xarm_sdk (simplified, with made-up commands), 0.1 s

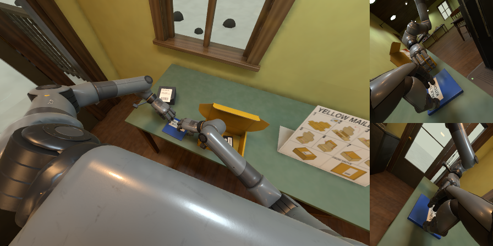R 402 140 67, 5 26 -96, 14 95 26, 36, tips 17 20 124, 26 73 125, 6 73 124, -15 73 121. L 445 271 65, -4 -27 -96, 15 95 -27, 36, tips 16 -21 124, 26 -72 125, 6 -73 124, -15 -73 121. Base. Head 21 60. Camera 113 24 710, 46 18 -87, 36 -93 0
right.set_servo_cartesian([401.7, 139.8, 67.3, 164.7, 0.5, 171.5])
right.set_gripper_position(319)
right.move_thumb(16.5, 20.4, 123.6)
right.move_index(25.9, 73.1, 124.9)
right.move_middle(5.6, 72.9, 124.4)
right.move_ring(-14.9, 73.2, 121.3)
left.set_servo_cartesian([445.0, 270.5, 65.5, -164.3, 0.0, 171.2])
left.set_gripper_position(315)
left.move_thumb(16.3, -20.7, 123.8)
left.move_index(25.9, -72.5, 124.6)
left.move_middle(5.6, -72.9, 124.4)
left.move_ring(-14.9, -73.1, 121.0)
base.move(0.0, 0.0, 0.0)
head.move(21.1, 60.1)

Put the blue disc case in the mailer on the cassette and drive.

right.set_servo_cartesian([400.9, 139.6, 51.2, 164.8, 0.4, 171.5])
right.set_gripper_position(317)
right.move_thumb(16.4, 20.3, 123.8)
right.move_index(25.8, 72.5, 124.9)
right.move_middle(5.6, 72.9, 124.7)
right.move_ring(-15.4, 73.0, 121.3)
left.set_servo_cartesian([444.2, 270.3, 49.3, -164.4, 0.1, 171.2])
left.set_gripper_position(318)
left.move_thumb(16.3, -20.3, 123.9)
left.move_index(25.7, -72.9, 124.9)
left.move_middle(5.6, -73.1, 124.7)
left.move_ring(-15.4, -73.9, 121.1)
